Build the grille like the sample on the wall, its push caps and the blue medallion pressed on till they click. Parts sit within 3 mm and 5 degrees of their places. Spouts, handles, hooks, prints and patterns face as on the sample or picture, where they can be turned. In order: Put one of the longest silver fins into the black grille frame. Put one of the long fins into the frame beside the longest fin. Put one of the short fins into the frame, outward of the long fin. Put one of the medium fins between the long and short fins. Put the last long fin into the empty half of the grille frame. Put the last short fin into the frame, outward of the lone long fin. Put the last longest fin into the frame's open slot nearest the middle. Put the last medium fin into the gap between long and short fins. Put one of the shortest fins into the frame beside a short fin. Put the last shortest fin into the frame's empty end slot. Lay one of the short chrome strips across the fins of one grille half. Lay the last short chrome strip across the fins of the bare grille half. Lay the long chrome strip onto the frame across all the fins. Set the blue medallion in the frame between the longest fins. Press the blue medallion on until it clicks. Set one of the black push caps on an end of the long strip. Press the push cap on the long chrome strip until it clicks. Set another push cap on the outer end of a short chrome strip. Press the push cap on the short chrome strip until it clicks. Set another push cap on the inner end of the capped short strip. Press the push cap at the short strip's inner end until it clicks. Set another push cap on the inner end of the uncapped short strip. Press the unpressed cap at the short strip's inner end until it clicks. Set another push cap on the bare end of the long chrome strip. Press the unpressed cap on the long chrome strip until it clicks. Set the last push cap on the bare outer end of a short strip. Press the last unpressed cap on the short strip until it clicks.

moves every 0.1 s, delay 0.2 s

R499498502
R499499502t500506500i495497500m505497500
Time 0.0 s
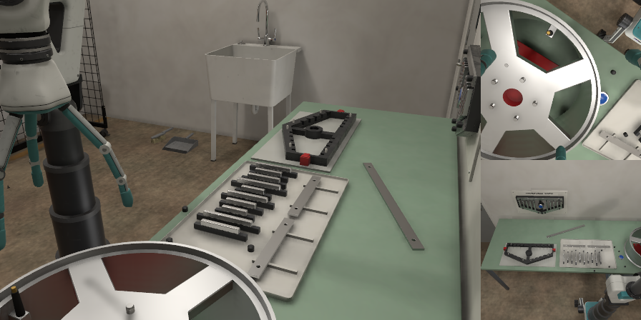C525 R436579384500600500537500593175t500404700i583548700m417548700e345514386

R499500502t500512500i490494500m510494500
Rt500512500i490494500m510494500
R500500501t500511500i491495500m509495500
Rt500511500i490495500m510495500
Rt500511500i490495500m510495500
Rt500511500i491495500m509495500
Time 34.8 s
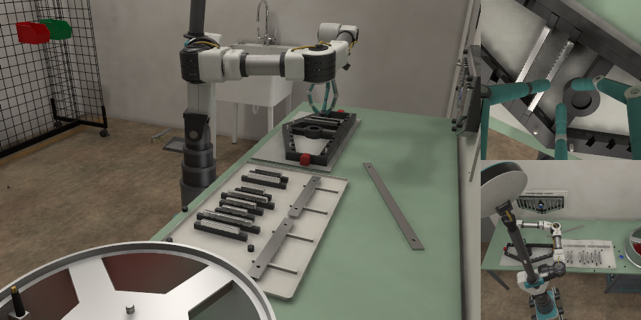C525 R576630652500600501461501408031t500478699i519511700m481511699e554568566

R451499419
R451499419499501501500
R451499419
R451499419
R452499420
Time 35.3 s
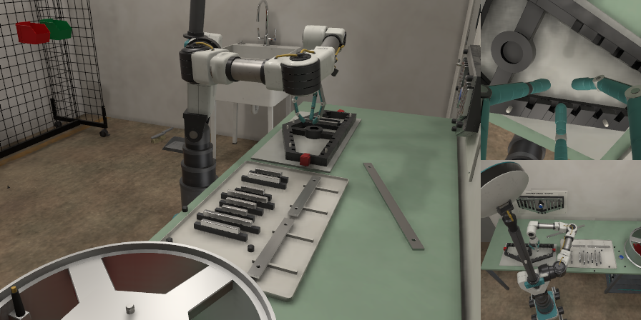C525 R558630620500600501461501408031t500478699i519511700m481511699e535569535

R452499420e407504437
R452499420e396503442
R452499419499501500500e387503451
R453499419e381503462
R454502419
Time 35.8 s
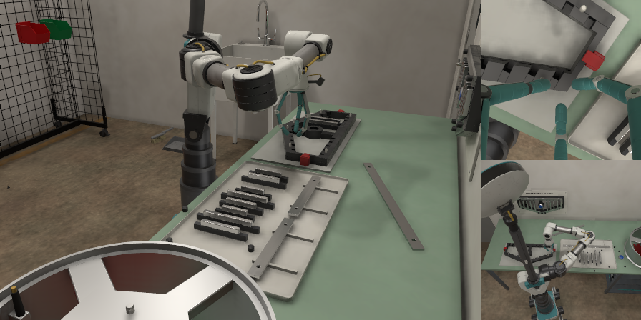C525 R541630588500600501460501408031t500478699i519511700m481511699e500570510

R455506422
R458516432
R465524446
R476527465
R486526481
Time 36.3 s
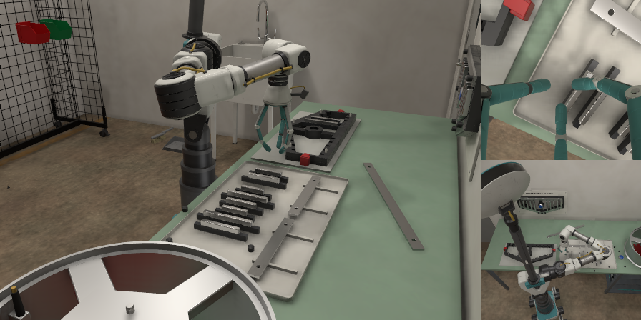C525 R525634559500600501460501408031t500478699i519511700m481511699e456572503

R493517493
hold
R499503501
hold
hold
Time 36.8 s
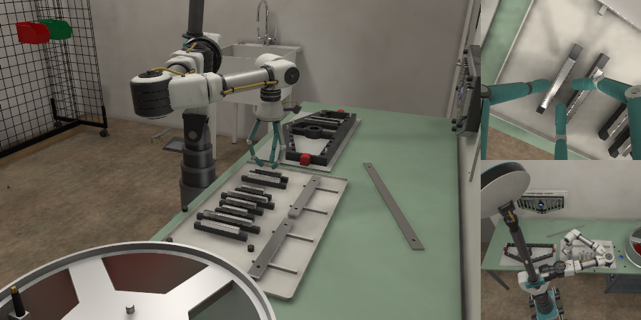C525 R521640554500600500460500408031t500478699i519511700m481511699e448571504

hold
R499499501
hold
R499502501
R498507502
R497512502
R498516502
R498516501
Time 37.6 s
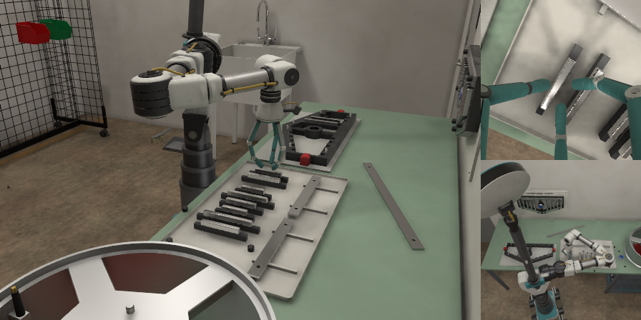C525 R521642554500600500460500408031t500478699i519511700m481511699e448571504

R499515501
R499511501t500504500i495497500m504497500
Rt500510500i491495500m508495500
Rt500510497i486492495m513492496
Rt500500501i499499500m500500501
